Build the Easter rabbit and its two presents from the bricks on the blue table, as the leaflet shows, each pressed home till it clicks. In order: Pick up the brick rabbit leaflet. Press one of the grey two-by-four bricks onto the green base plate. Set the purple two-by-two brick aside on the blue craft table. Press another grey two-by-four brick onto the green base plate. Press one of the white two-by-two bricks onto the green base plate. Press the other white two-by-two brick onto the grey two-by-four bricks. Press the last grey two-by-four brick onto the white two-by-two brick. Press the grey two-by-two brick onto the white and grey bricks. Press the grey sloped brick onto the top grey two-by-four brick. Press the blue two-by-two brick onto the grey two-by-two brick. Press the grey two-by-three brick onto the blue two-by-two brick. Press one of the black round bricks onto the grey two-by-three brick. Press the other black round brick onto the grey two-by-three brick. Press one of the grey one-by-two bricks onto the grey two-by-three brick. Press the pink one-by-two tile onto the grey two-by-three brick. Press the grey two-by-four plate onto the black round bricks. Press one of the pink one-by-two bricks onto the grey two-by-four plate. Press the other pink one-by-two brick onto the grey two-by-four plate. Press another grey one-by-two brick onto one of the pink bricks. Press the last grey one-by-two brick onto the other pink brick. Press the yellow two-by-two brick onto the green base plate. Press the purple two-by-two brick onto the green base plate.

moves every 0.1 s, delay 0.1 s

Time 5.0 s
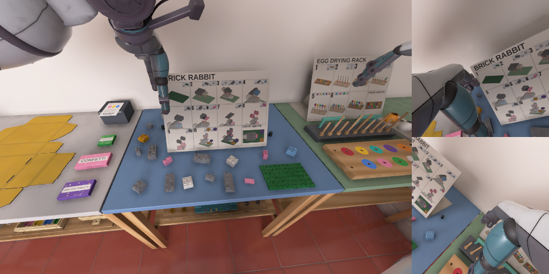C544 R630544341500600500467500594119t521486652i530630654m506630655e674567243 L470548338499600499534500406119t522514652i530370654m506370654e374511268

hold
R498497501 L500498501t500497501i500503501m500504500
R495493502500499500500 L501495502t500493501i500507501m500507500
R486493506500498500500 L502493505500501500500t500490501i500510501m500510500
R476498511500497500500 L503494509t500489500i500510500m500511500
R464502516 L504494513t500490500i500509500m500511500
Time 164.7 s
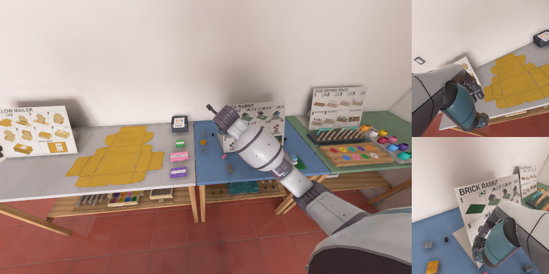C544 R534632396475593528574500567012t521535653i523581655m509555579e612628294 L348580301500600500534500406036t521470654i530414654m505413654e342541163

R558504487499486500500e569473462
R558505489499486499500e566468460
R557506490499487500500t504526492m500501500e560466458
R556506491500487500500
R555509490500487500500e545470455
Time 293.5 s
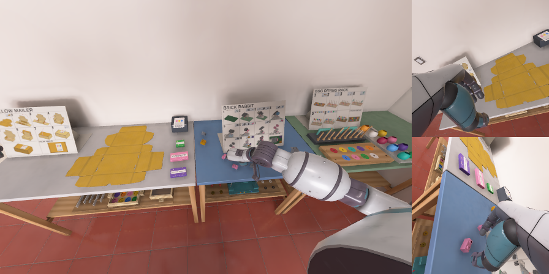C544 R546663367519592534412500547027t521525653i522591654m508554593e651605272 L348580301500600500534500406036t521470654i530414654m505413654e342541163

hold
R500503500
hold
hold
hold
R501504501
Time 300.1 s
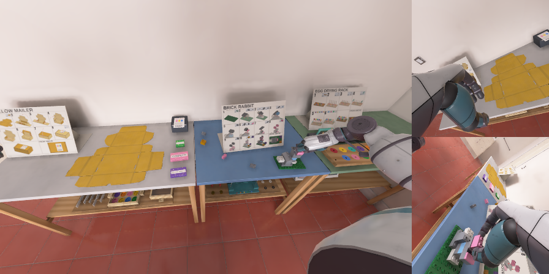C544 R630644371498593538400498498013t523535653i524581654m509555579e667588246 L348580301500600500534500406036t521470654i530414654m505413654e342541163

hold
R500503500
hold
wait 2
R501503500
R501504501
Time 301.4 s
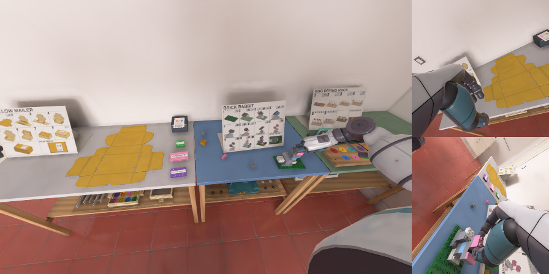C544 R630645372498593538400498498013t522536653i524581654m509555579e667588246 L348580301500600500534500406036t521470654i530414654m505413654e342541163

hold
hold
hold
R500502500t501509498i501491498
R500500500t500499500i500499500
Ri500501500
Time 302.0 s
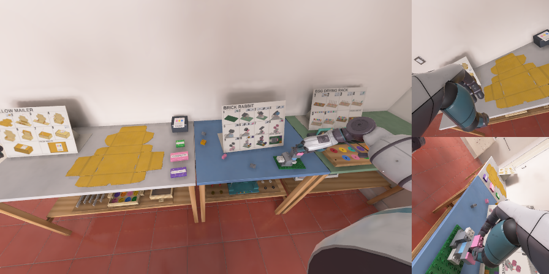C544 R630645372498592538400498498013t522535653i523582654m509555579e667589246 L348580301500600500534500406036t521470654i530414654m505413654e342541163

hold
Rt501500500i500501500
Rt500499500i500501500
Rt500496500i499504500
Rt500496500
Rt500496500i500502500m500499502
R500496500i500501500m500499507
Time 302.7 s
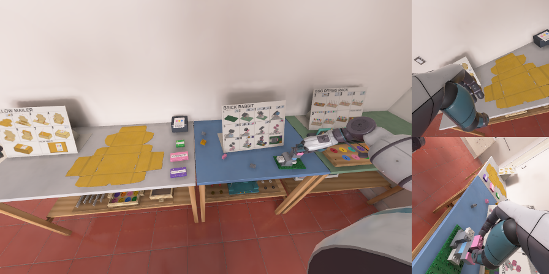C544 R630645371498593538400498498021t522530653i523587655m509555579e667588246 L348580301500600500534500406036t521470654i530414654m505413654e342541163

R500488500m500500507
R497480500499501500500m500500508e504490500
R492474501499503500500t499499500m500500507
R480479502498505500500t499503500i500497500m500500506
R466492502498507500500i500496500
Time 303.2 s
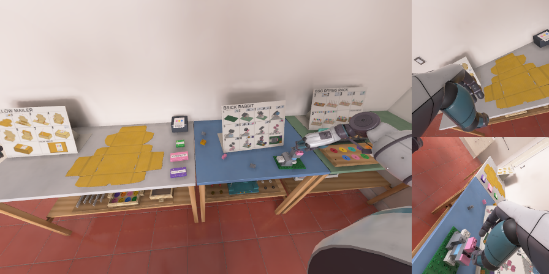C544 R628637372499593537400498500023t522528653i523588655m509554590e668585246 L348580301500600500534500406036t521470654i530414654m505413654e342541163

R454506503499507500500t500504500i500496500
R449515505500506500500t501500500i500499500e501494511
R447520505499505500500t501506499i501493499m500500499
R447522505499505500500t500501500i500499500m500500501
R447521505499506501500t500503500i500496499m499500500
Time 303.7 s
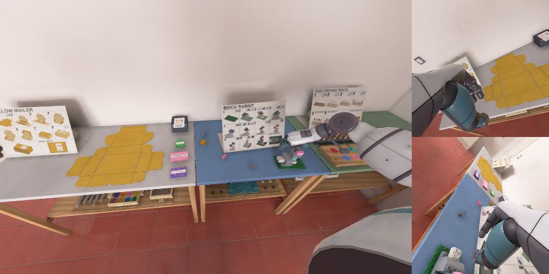C544 R605642373504594534401500511014t522534652i523581654m509555592e669580253 L348580301500600500534500406036t521470654i530414654m505413654e342540163

R447520506499507501500t500508499i501492498m500500497e498483532
R452516507498506501500t500498501i500501501m500500501e498479534
R461510507498505501500t499497501i499505501m500500501e498474534
R470507506498505502500
R474505506498505502500t500498500e491514515
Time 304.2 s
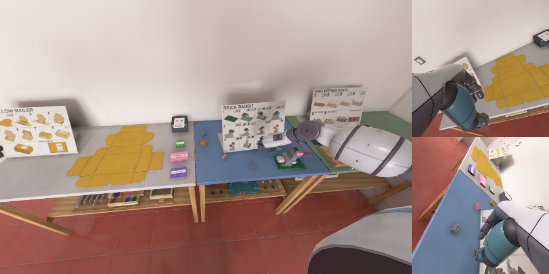C544 R583650376508595530402501522014t521534653i523582655m509555593e667570270 L348581301499600500534500406036t521470654i530414654m505413654e342541163

R471504507496506502500e484543508
R465502509495508502500e474562509
R459500512494510502500e469562513
R453499513493512503500e465553521
R449497515492515503500e462544528
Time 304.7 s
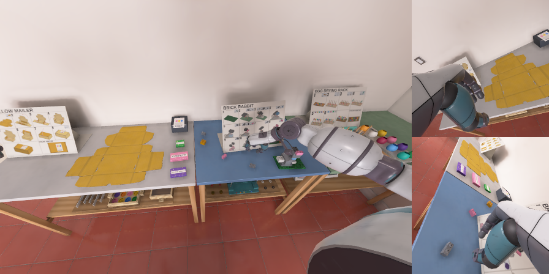C544 R566652380508598520406500535016t521533653i523583654m509555593e654596276 L348580301499600500534500406036t521470654i530414654m505413654e342540163

R446500514491516504500
R446503513492516504500
R450510511494515505500
R456516509495514505500
R468523506496512504500
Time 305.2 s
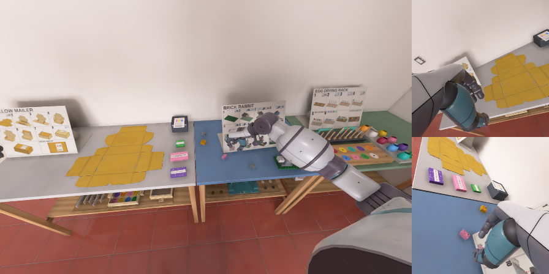C544 R540654385504600504419501559016t521533653i523583654m509555593e634615288 L348580301499600500534500406036t521470654i530414654m505413654e342541163

R479526504497510503500
R490526501499506502500
R497521500500503501500
R501513500
hold
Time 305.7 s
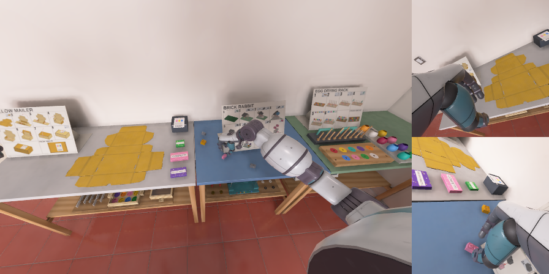C544 R532665387500600499427501568016t521533653i523583654m509555593e627622287 L348580301500600500534500406036t521470654i530414654m505413654e342541163

R500501500500500500500
hold
hold
R500503499500499500500
R500507499500498500500
R500512500
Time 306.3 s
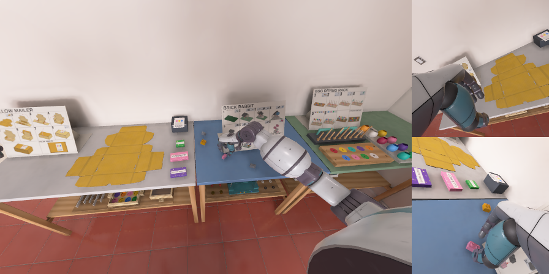C544 R532667386500600499427501568016t521533653i523583654m509555593e627622287 L348580301500600500534500406036t521470654i530414654m505413654e342541163

R500513501t500502500
R500513500t500505500i500496500
R500510500
Rt500504500
R500502500t500503500i501496500
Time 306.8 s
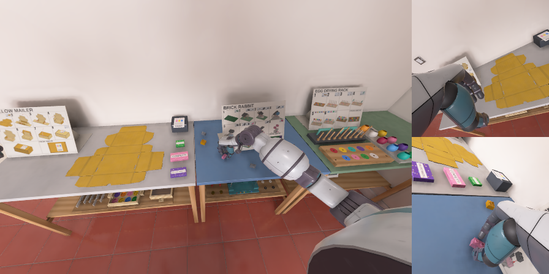C544 R532672386500600499426501567010t522537653i523580655m508555593e626624286 L348580301500600500534500406036t521470654i530414654m505413654e342541163

Rt500503500
Rt500503500i501496500
Rt500504500i500496500
Ri500496500
Rt499500500i499500500
Rt500507498i501494498m500500498
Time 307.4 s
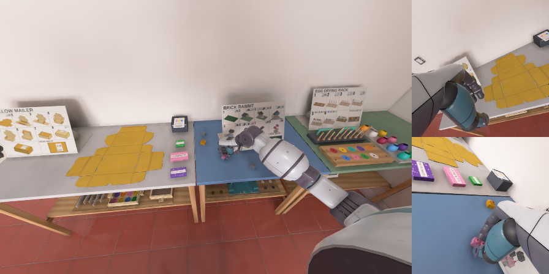C544 R532673386500600499426501567003t522541653i524575655m508555593e626624286 L348580301500600500534500406036t521470654i530414654m505413654e342541163

Rt501514495i502486495m500499496
R500495500t502519493i503482493
R500487500t502517494m500500496
R502477500500501500500t503517495i503482494m500500496
R504469500500502500500m500500496
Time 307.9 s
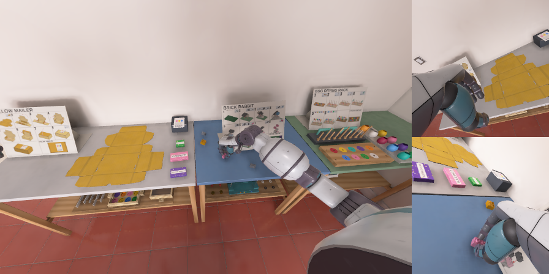C544 R532669386500600499426501567000t521543652i524573654m509554588e627622286 L348580301500600500534500406036t521470654i530414654m505413654e342541163

R509463500500504500500t503518494m500500496
R516457499500506500500
R527457499500508500500m500500496
R537461498499510500500
R546468498499511500500m500501497
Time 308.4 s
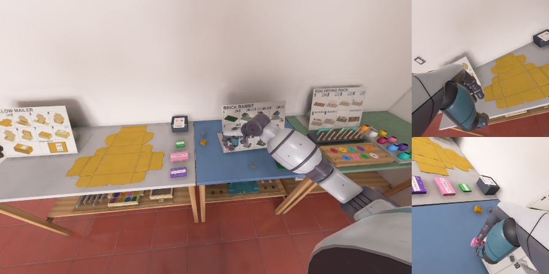C544 R540650386500600500433500574000t521543652i524573654m509554582e636614286 L348580301500600500534500406036t521470654i530414654m505413654e342541163

R551475497499511500500e531477481
R555480498500511500500e531477477
R556484497500511500500e530477475
R556486498500511500500e528476474
R556488497499512499500e524479474
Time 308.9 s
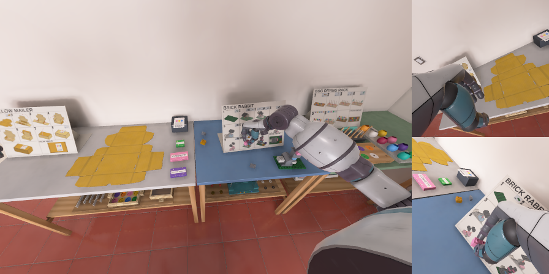C544 R566638385499600500449500586000t521543652i524573654m509555580e652602274 L348580301500600500534500406036t521470654i530414654m505413654e342540163

R557489498499512499500e520483474
R557491498500512499500
R558492498500512499500
R558492498500512499500
R558493498499512499500
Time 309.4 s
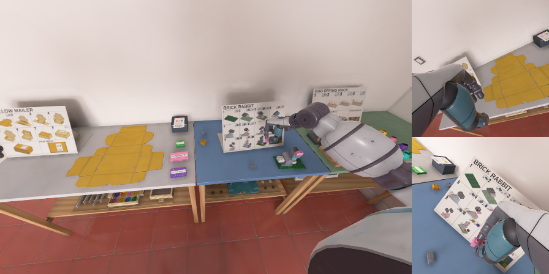C544 R595633385500600500467500595000t521543652i524573654m509555580e660597261 L348580301500600500534500406036t521470654i530414654m505413654e342541163

R558495498499512499500
R556499498500512499500
R553503498500512499500
R545511498500511499500
R534518499500510499500
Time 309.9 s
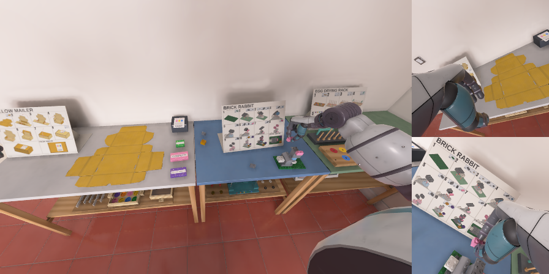C544 R623631384499600500487500599000t521543652i524573654m509555580e660600251 L348580301500600500534500406036t521470654i530414654m505413654e342541163

R521523499499508499500
R510522500500505499500
R502516500500503499500
R499509500
hold
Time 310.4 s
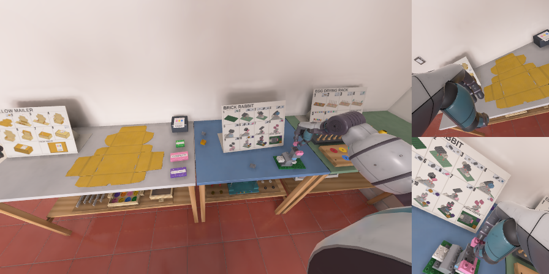C544 R630640383500600500497500600000t521543652i524573654m509555580e658604248 L348580301500600500534500406036t521470654i530414654m505413654e342541163

R500500500
hold
hold
R500503499501502499500
R499506498502504499500
R499508498
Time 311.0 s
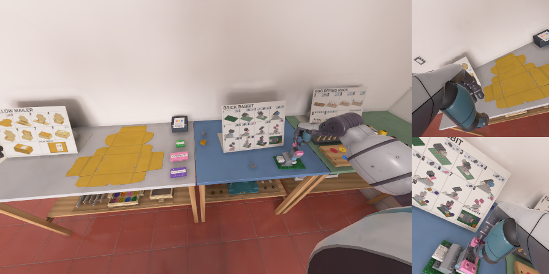C544 R630642383501600501500499600000t521543652i524573654m509555580e658605247 L348580301500600500534500406036t521470654i530414654m505413654e342541163

R500506500t504517494m500501499
R500504501
R500503501
R500502500
R500501499
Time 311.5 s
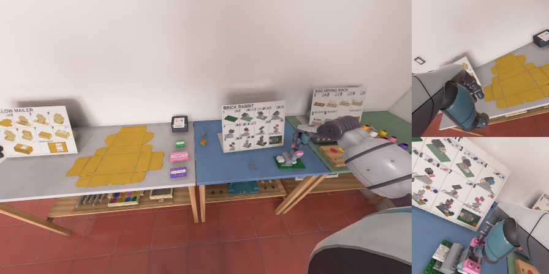C544 R630644383501600501501499600001t522543652i524573654m509556579e657606247 L348580301500600500534500406036t521470654i530414654m505413654e342541163

R501501500
hold
R500501501
hold
R500501500
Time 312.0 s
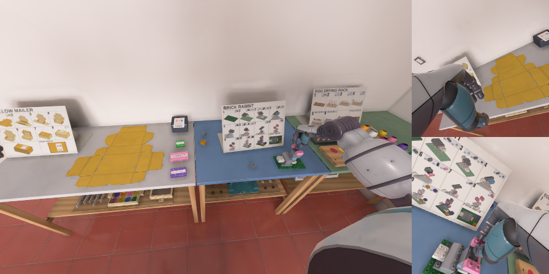C544 R630644383501600501501499600001t522543652i524573654m509556579e657607247 L348580301500600500534500406036t521470654i530414654m505413654e342541163

R501501500
R501502500
R500502500
R499502499
hold
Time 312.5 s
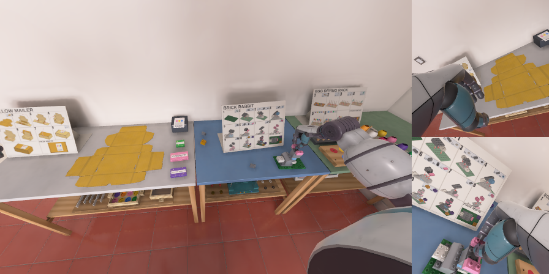C544 R630644383501600501501499600001t522543652i524573654m509556579e657607247 L348580301500600500534500406036t521470654i530414654m505413654e342541163

hold
R500502500
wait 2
R500503500
R500504500
hold
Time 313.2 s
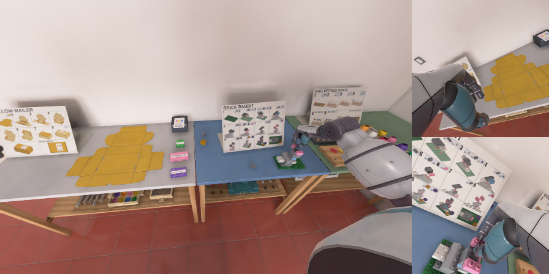C544 R630645383501600502501498600001t522543652i524573654m509556579e657607247 L348580301500600500534500406036t521470654i530414654m505413654e342541163

R500504500
hold
hold
R500503499
hold
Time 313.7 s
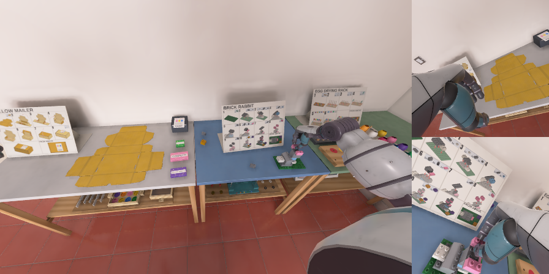C544 R630645383501600501501498600001t522543652i524573654m509556579e657607247 L348580301500600500534500406036t521470654i530414654m505413654e342541164

R500504499
hold
hold
R500504501498500500500
R500504501496500500500
R500504501496500500500
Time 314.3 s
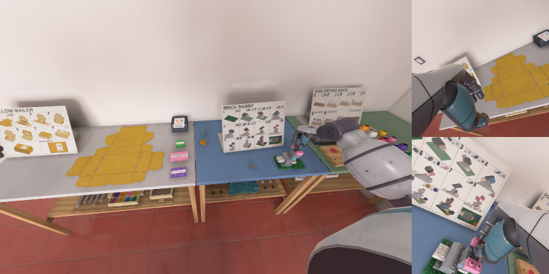C544 R630645383501600500501500600001t522543652i524573654m509556579e657606248 L348581301500600500534500406036t521470654i530414654m505413654e342541164

hold
hold
hold
R500504498504500500500
R500504497508500500500
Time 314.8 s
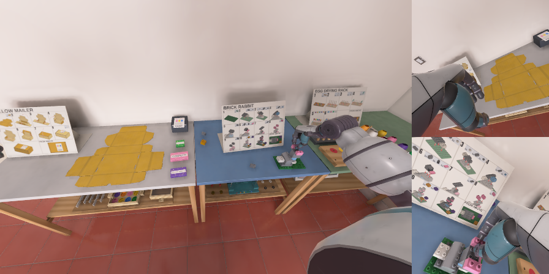C544 R630645383501600498501502600001t522543652i524573654m509556579e657606248 L348581301500600500534500406036t521470654i530414654m505413654e342541163

hold
R500504498503500500500
hold
hold
hold
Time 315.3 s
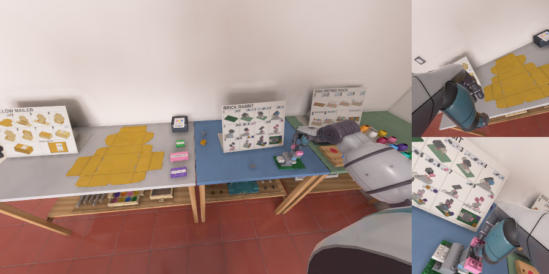C544 R630645383501600505501495600001t521544652i524574655m509556579e656609244 L348580301500600500534500406036t521470654i530414654m505413654e342541164

R500502500t502508498i502490497
R500500500t501500500i500499500
Rt500499500i500501500
hold
Rt500499500i500501500
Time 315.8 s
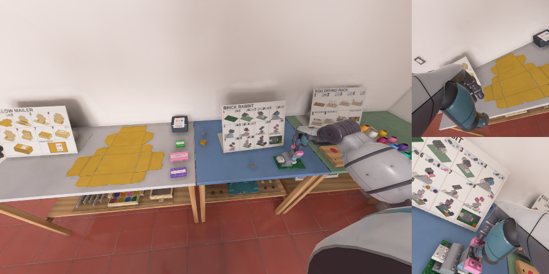C544 R630645383501600505501495600003t521542652i524575655m509556579e656609244 L348580301500600500534500406036t521470654i530414654m505413654e342541163

hold
R500500500t500496500i499504500
Rt500495500i499504499
Rm500500501
Rm500501504
R500501501496501500500t500499501m500498508
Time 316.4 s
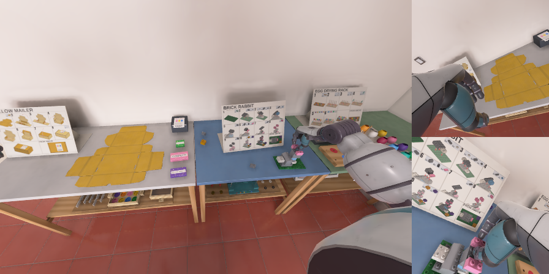C544 R630645383501600506501494600011t521537652i523580654m509556579e656609244 L348580301500600500534500406036t521470654i530414654m505413654e342541163

R501503503488501500500t500499501i500500501m500498510
R502503504486500500500
R501503503t500499500m500500503
R500505500497500500500m500500503
R500504499
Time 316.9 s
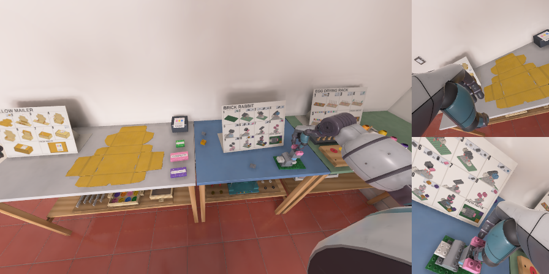C544 R630646383501600492502508600011t521536653i523581655m509554590e658603252 L348581301500600500534500406036t521470654i530414654m505413654e342540163

R501506499t501499500
R500508500m500500501
Rt501498501
R500509500t501498501
R501509500t502498501
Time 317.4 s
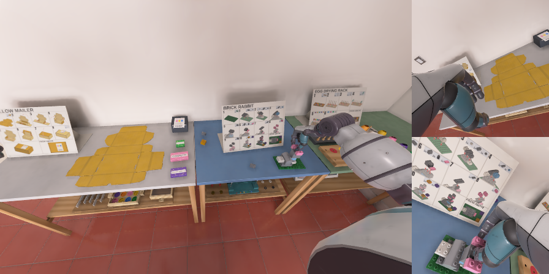C544 R630647384501600491502509600011t520537653i523580655m509554592e659603253 L348581301500600500534500406036t521470654i530414654m505413654e342541164

Rt502498501
hold
Rt502497501
R500511499
R500512499
R500513499
hold
Rt503497502
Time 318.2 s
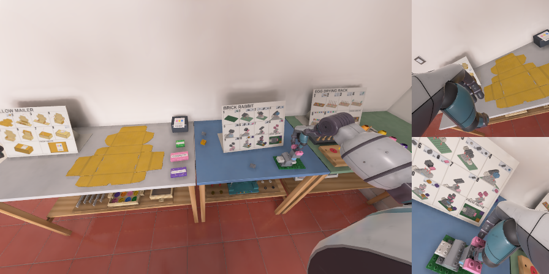C544 R631647384501600491502509600011t520536653i523580655m509554592e659603254 L348581301500600500534500406036t521470654i530414654m505413654e342541164

hold
R501513499
R501509499
R500502499t503496501
R499493499t503496501
R499483500
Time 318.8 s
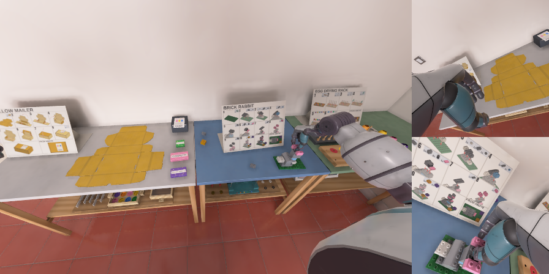C544 R630645383501600490502510600013t523534654i523580655m509554592e659602253 L348580301500600500534500406036t521470654i530414654m505413654e342541163

R500478499t501499500
R500480496t498502499
R500488491
R501495486
R500502486
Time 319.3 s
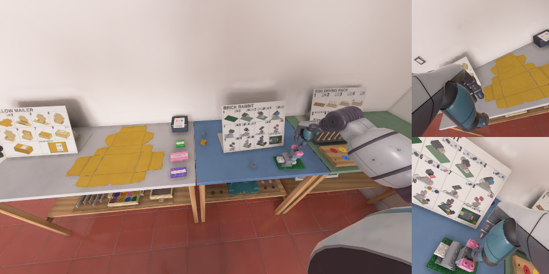C544 R630638380501600492502508600012t522535654i523580655m509554592e660601250 L348580301500600500534500406036t521470654i530414654m505413654e342541163

R500506491
R500506497
R500505500
R500503501
R500503500
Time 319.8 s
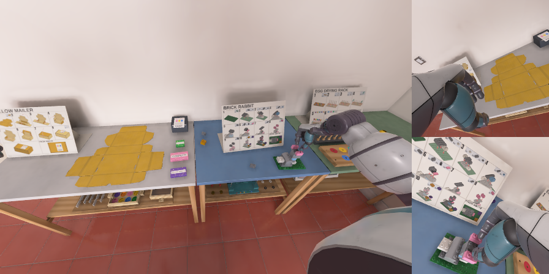C544 R630639378501600492502508600012t522535654i523580655m509554592e659603248 L348580301500600500534500406036t521470654i530414654m505413654e342541163

R500503499i500501500
R500503499
hold
Ri500501500
hold
R500502500
R500495500i499502500
R499487500t499499500i499503500
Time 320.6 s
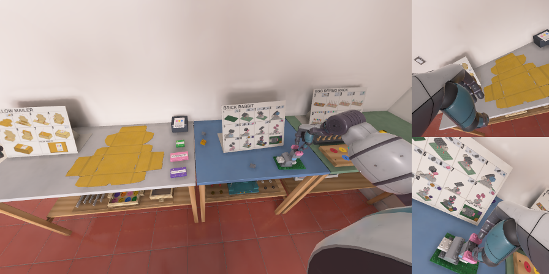C544 R630640378501600492502508600012t522535653i523580655m509554592e659603248 L348580301500600500534500406036t521470654i530414654m505413654e342541163

R492479499501502500500t499498500i499503500
R484477497501504500500
R470484495501506500500
R459494493501507499500
R451504492501508499500
